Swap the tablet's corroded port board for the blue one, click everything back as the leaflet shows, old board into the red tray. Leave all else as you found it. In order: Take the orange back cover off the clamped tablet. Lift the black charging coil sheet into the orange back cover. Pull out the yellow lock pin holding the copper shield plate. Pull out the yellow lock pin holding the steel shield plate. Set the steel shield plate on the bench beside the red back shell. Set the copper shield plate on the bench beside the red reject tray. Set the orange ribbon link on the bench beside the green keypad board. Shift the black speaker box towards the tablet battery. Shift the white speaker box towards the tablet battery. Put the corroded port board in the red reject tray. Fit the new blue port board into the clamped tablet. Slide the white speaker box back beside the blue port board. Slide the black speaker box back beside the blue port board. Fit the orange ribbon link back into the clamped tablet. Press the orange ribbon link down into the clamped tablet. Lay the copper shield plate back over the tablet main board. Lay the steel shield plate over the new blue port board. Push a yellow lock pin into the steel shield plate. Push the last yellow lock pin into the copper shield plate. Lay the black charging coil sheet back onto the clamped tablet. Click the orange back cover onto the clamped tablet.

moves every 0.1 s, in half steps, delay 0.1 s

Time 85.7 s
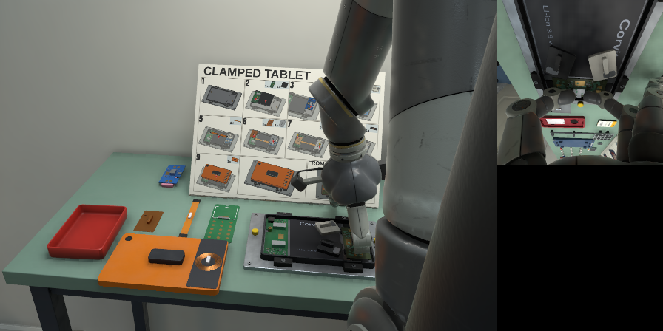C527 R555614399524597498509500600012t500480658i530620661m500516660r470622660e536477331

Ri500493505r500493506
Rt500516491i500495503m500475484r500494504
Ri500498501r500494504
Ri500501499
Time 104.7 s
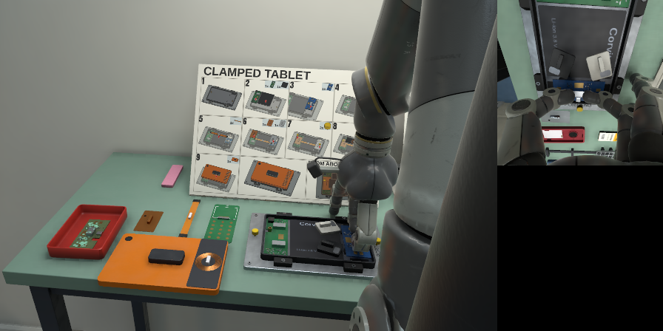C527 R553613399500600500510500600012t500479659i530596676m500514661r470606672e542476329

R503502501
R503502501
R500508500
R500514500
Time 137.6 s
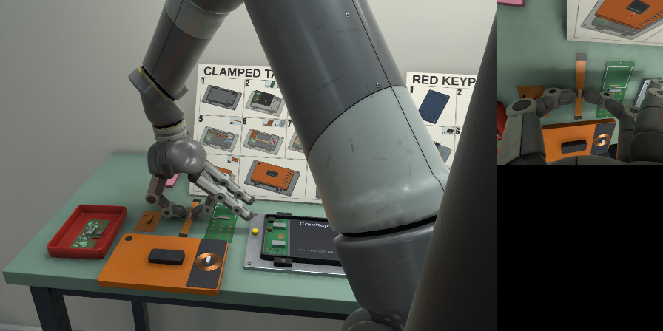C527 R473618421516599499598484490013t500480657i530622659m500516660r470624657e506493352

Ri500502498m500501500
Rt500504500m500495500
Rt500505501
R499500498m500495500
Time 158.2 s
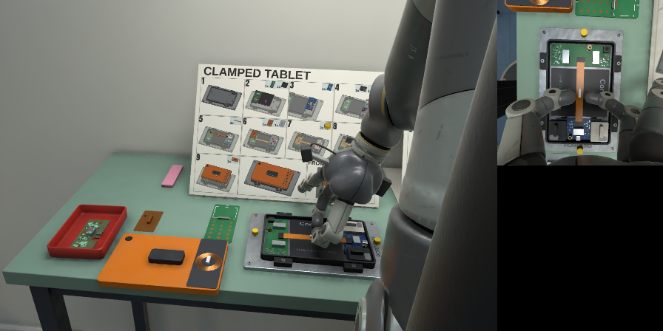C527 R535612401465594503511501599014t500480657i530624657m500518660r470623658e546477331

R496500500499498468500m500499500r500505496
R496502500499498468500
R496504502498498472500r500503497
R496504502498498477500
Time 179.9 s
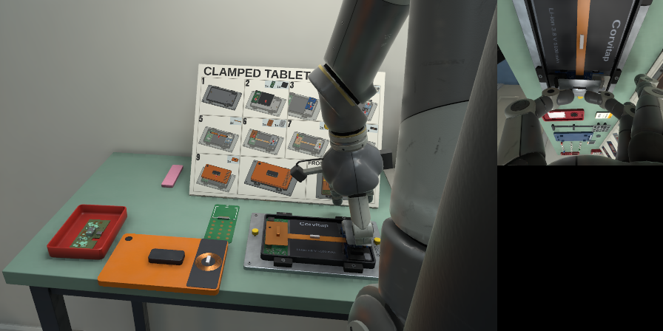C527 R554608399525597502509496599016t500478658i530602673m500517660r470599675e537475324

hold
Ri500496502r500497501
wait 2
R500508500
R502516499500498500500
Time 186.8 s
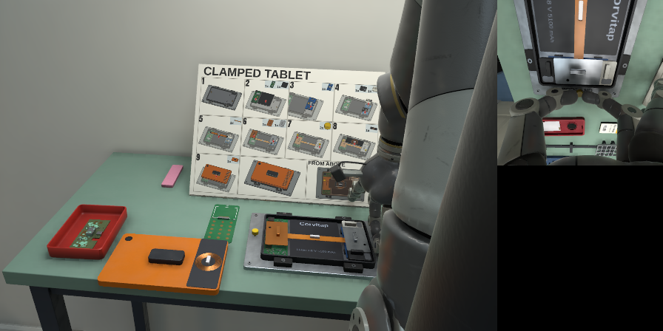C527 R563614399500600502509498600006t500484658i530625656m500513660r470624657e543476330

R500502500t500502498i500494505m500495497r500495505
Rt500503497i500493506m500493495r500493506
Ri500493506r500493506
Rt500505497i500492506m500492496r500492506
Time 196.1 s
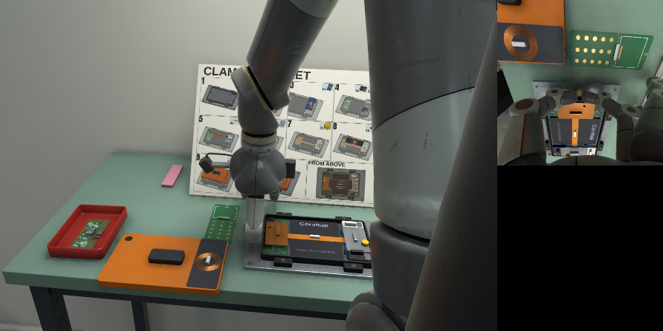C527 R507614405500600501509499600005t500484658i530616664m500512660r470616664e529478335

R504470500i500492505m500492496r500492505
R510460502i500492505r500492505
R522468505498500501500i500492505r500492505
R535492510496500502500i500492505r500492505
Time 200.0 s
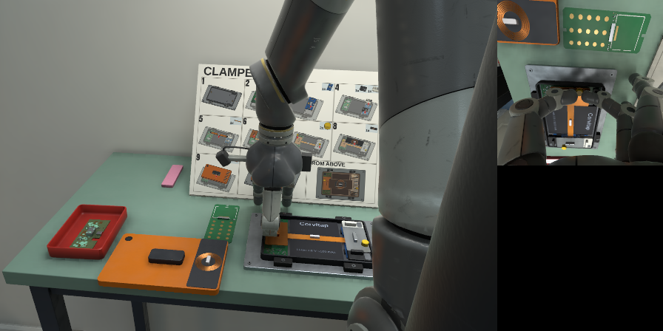C527 R514612407500600500509500600005t500483658i530594676m500512660r470595676e533478335

Rt500497500m500503500
Rt500495500m500505500
Rt500497500i500502499m500505500r500502499
Ri500516492r500515492
Ri500520489r500517491
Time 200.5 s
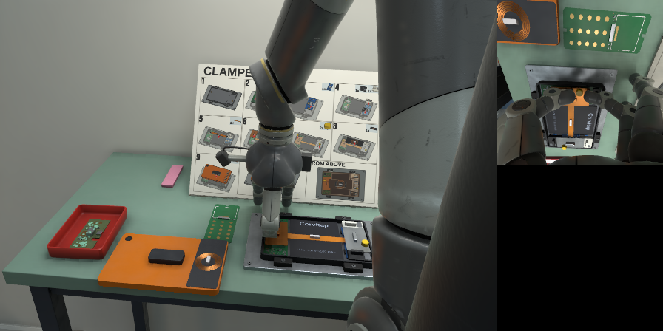C527 R514612407500600500509500600014t500480658i530595675m500517660r470596676e533478335

Rt500501500r500516490
Ri500516489r500516489
Rr500513490
R500498500i500509493
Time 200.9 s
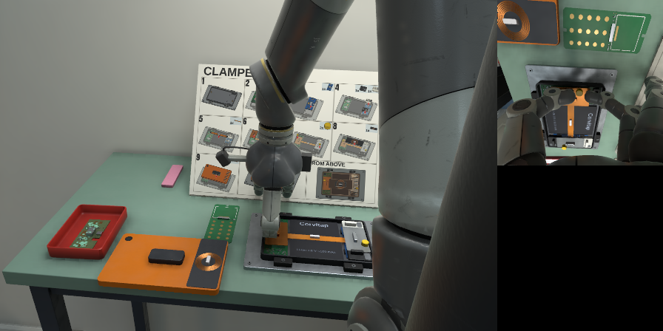C527 R514612407500600500509500600014t500480658i530618662m500518660r470618662e533478335

R500492500r500503497
R500478500r500504497
R497472497501494502500i500501499r500504496
R491474491501484502500i500501499r500503497
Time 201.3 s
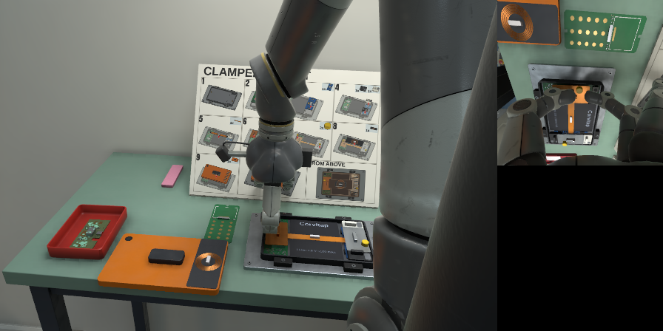C527 R514609407500600500509500600014t500480658i530624658m500518660r470623659e533477334

R482482484503472501500
R472492477503458503500
R466498474504448505500
R466500474504446505500
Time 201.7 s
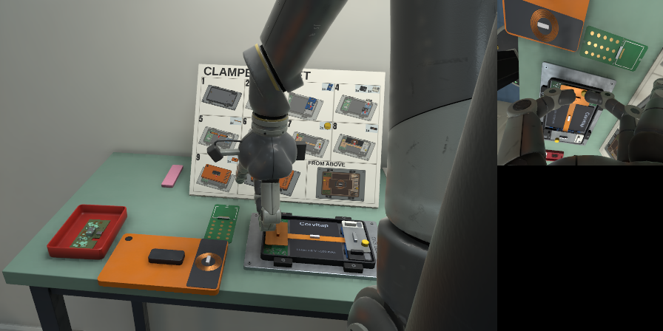C527 R509606403498600502483498599014t500480658i530625657m500518660r470625657e534476328

R467500471504446505500
R465500472504446505500
R467500471504446505500
R466500474504448505500
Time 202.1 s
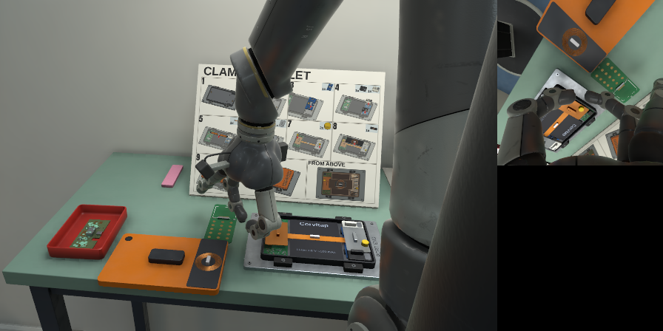C527 R501606397493600504444493582014t500480658i530625657m500518660r470625657e534475324

R468500473504448505500
R468500473504448505500
R468500473504446505500
R466500474504446505500
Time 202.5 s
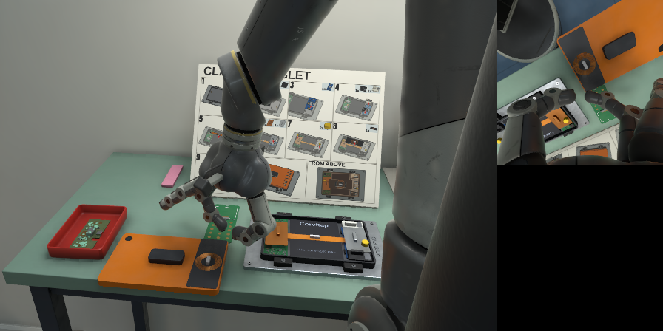C527 R494606391489599504416489553014t500480658i530625657m500518660r470625657e534474320

R470500476504446505500
R477500482504446505500
R483506486503458503500
R483520486501480502500
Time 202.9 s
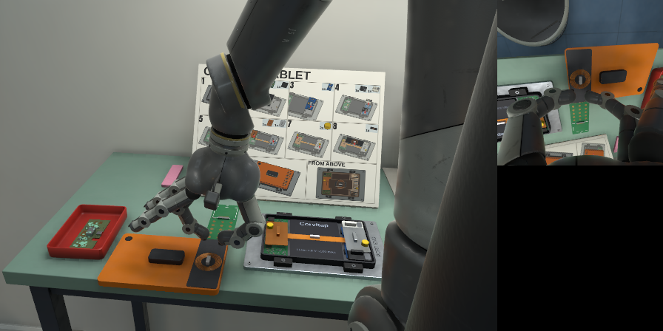C527 R488606386485599502402485515014t500480658i530625657m500518660r470625657e534473318

R486522489
R493510494
hold
hold
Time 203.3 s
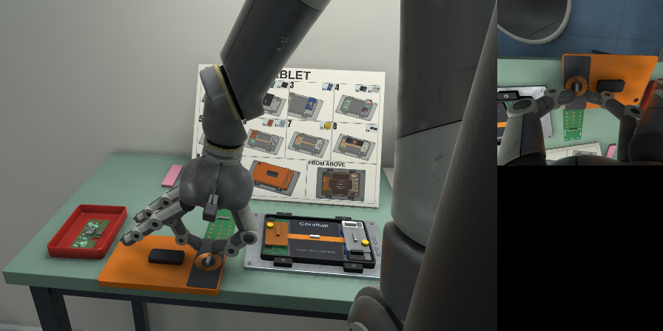C527 R485609384484599501402484510014t500480658i530625657m500518660r470625657e533474321

hold
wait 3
R501514502
R503526503
R503528503502500499500
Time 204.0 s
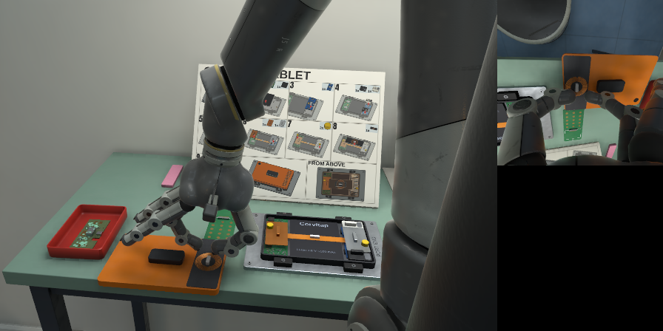C527 R485610384484599501402484510014t500480658i530625657m500518660r470625657e533474322

R502520499
R499510498
hold
hold
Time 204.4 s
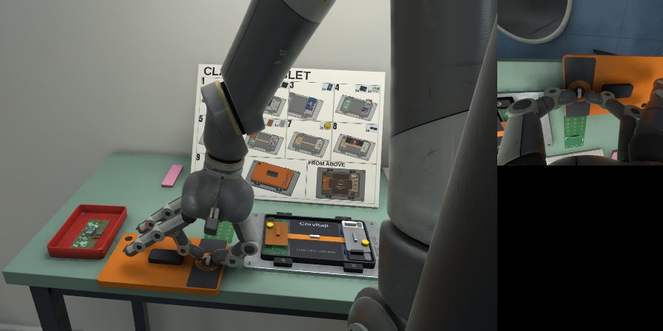C527 R486615384485599502402484510014t500480658i530625657m500518660r470625657e532475325

hold
hold
Rt500504500m500496500
R502500499t500505500m500495500
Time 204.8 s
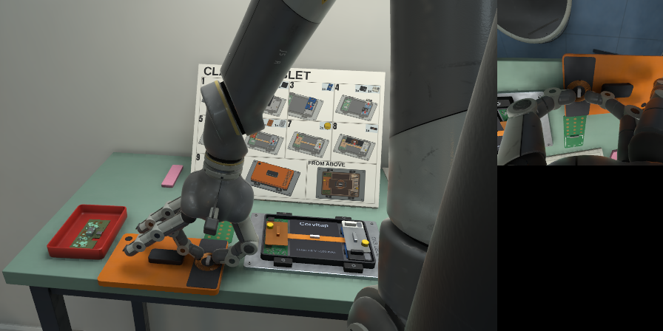C527 R486615385485599502402484510014t500480658i530625657m500518660r470625657e532475325

Rt500505500m500495500
Rt500504500m500495500
Rt500504500m500495500
Rt500504500m500495500
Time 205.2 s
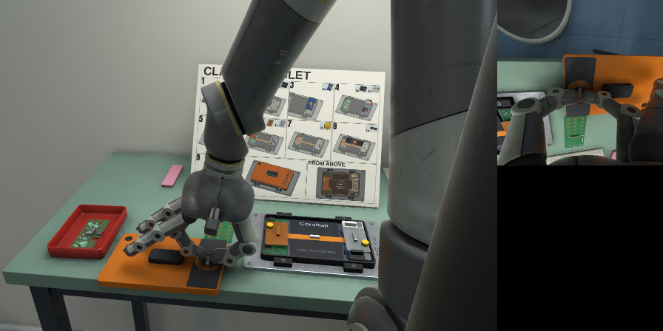C527 R486615384485599502402484510003t500486658i530625657m500512660r470625657e532475325

Rt500504500m500496500
Rt500500499m500499499
Rt500502498i500497502m500495497r500497502
Rt500504496i500493506m500491494r500493506
R500496500t500506496i500493506m500489493r500493506
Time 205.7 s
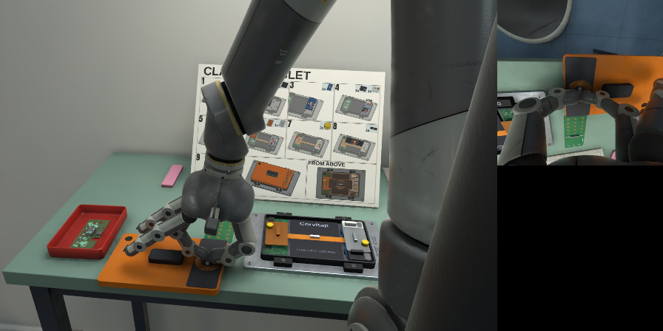C527 R486615384485599502402484510000t500487658i530624658m500509661r470624657e532475325

R500486500i500492506r500492506
R500472500i500492506r500492506
R507456501i500492506m500489494r500492506
R515448504500504500500i500492505r500492505
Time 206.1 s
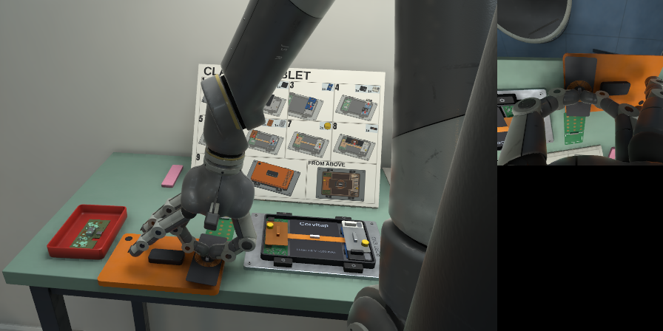C527 R486612384485599502402484510000t500487658i530615665m500509660r470615665e533474322

R524464509497520499500i500492505r500492505
R532486512495538498500t500507496i500492505r500492505
R544498515494548496500i500492505r500492505
R554500517496550495500i500492504r500492504
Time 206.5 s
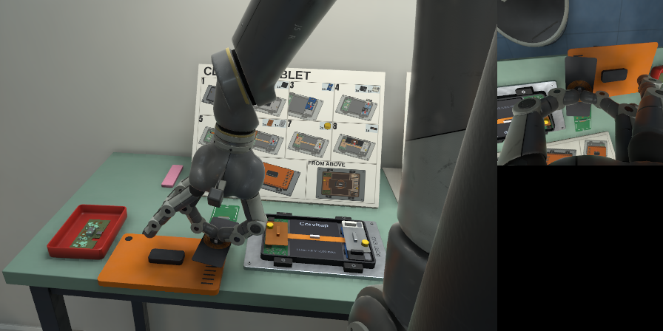C527 R491604386485599503404485525000t500487658i530605671m500509660r470605671e534473315

R557500518496552495500
R557500520496552495500
R557500520496552495500i500497501r500497501
R555500519497552497500
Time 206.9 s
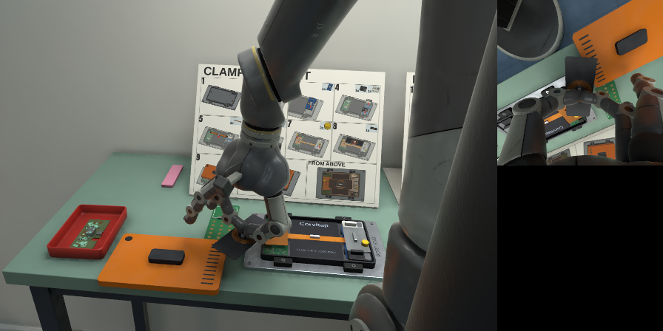C527 R503604390490599504421489561000t500487658i530597675m500509660r470597675e536473315

R557500518496552495500
R557500518496550495500
R555500519496550495500
R557500520494552496500
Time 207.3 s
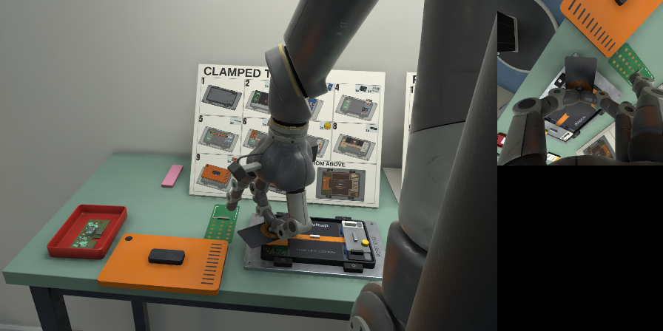C527 R516604394494600504451493587000t500487658i530595676m500509660r470595676e537473316

R557500520494552496500
R553500520496550495500
R544502515496548495500
R534504511498544496500
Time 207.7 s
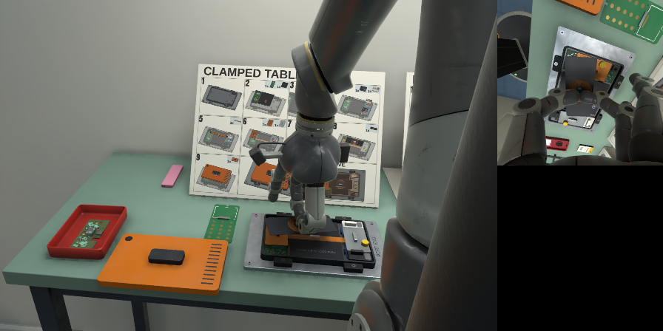C527 R528604398498600501489498599000t500487658i530595676m500509660r470595676e538474320

R526516508498526496500
R520526506
R511520506
R504506500
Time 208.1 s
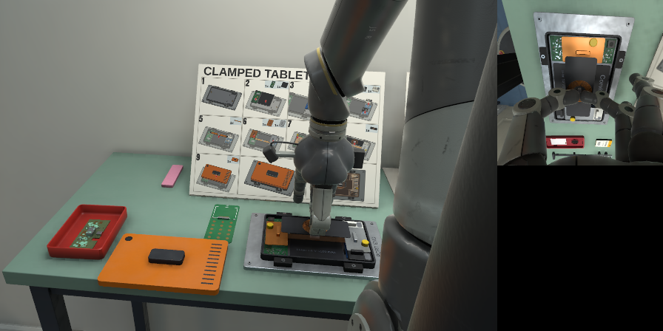C527 R535608401500600500510500599000t500487658i530595676m500509660r470595676e539475325

hold
hold
hold
hold
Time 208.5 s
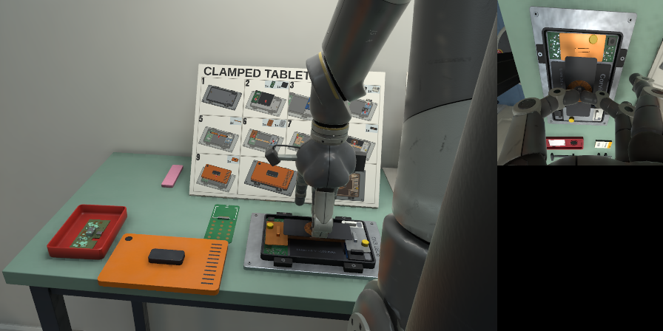C527 R535608401500600500510500600000t500487658i530595676m500509660r470595676e539475326

hold
R500508500
R501514502
R499516503
R499516503
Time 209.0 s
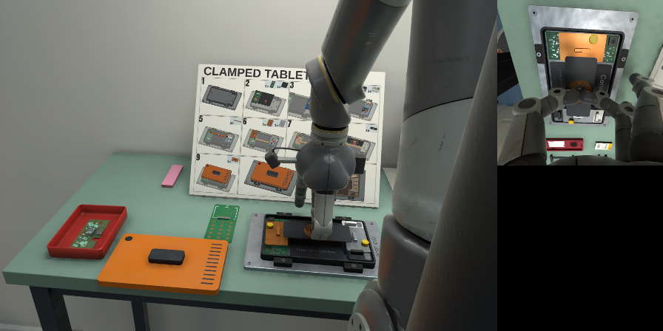C527 R535610401500600500509500600000t500487658i530595676m500509660r470595676e539475327

R500516500
R500514500
R500516500
R500520500
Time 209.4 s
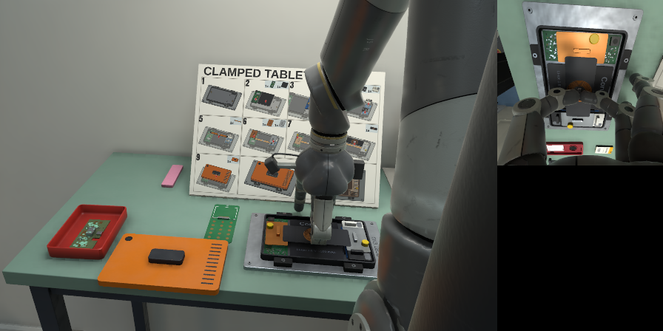C527 R535612401500600500509500600000t500487658i530595676m500509660r470595676e539476329

R500520500
R500516500
R500506500
R500498500
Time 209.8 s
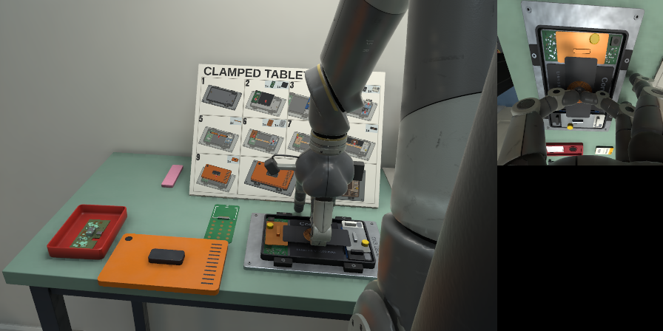C527 R535613401500600500509500600000t500487657i530595676m500509659r470595676e539476329

R500496500
hold
hold
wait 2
Rt500504498m500494497
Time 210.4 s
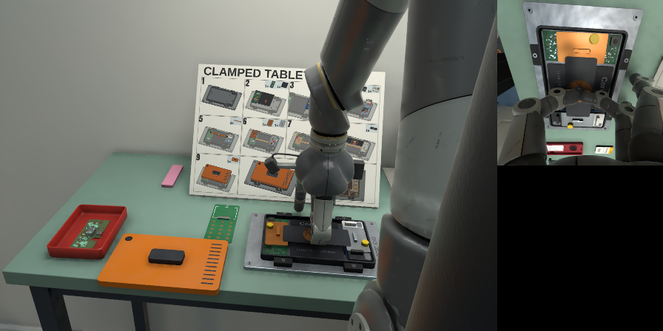C527 R535612401500600500509500600000t500487658i530595676m500509660r470595676e539476329

Rt500500499m500499500
Rt500498500m500502500
Rt500497500m500503500
Rt500495500i500502499m500506500r500502499
Rt500488500i500515492m500513500r500514492
Rt500488501i500517491m500513500r500520489
Rt500491500i500516490m500510500r500518490
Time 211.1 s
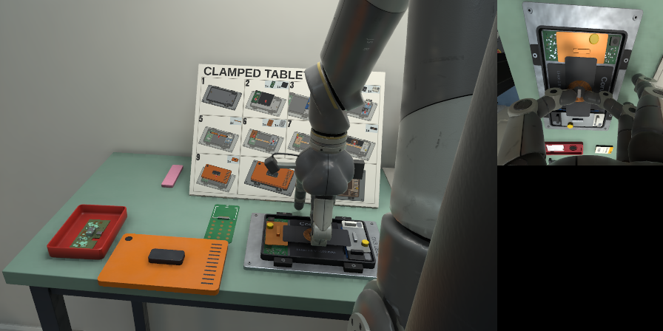C527 R535612401500600500509500600015t500480658i530603672m500518660r470602672e539476329

Ri500515489r500513491
Rt500498499i500513490r500510492
Rr500508493
Ri500505496r500506495
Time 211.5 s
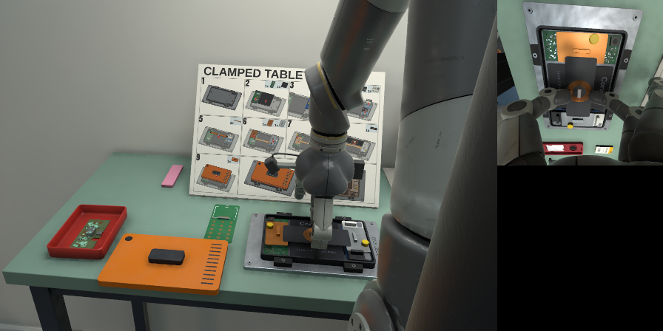C527 R535612401500600500509500600028t500473658i530621660m500525660r470620661e539476329

hold
hold
R500492500i500501499
R500478500
R488468499501500502500
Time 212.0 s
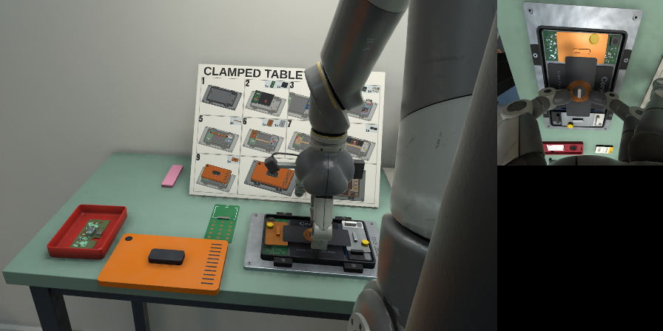C527 R535612401500600500509500600028t500473658i530624657m500525660r470625657e539476328

R469466494502500504500
R441474487501500508500
R414488480501500513500
R400498477501500513500
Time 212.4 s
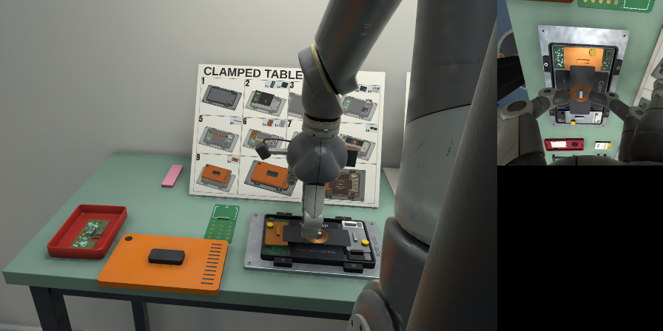C527 R528605400497600501510499600029t500473658i530625657m500525660r470625657e538474322

R395500477504500514500
R394500475505500515500
R396500475503498516500
R395500477503498516500
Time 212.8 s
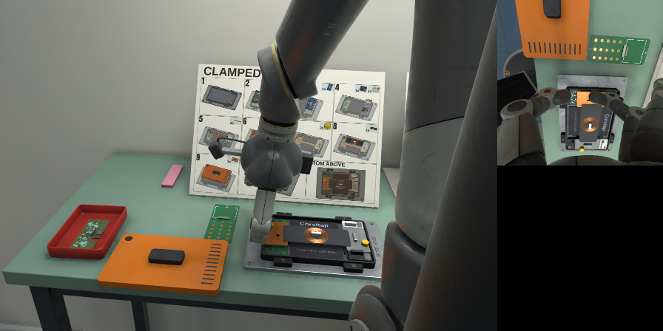C527 R505605394487599504510497599029t500473658i530625657m500525660r470625657e536473319

R393500478503500516500
R395500477503500516500
R397500476503500516500
R412504481504500514500
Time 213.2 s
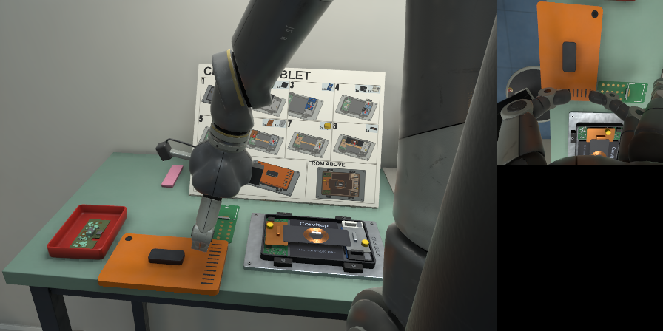C527 R482605389477597506509496599029t500473658i530625657m500525660r470625657e533474319

R437508487502500510500
R464508494501500506500
R487504499
hold
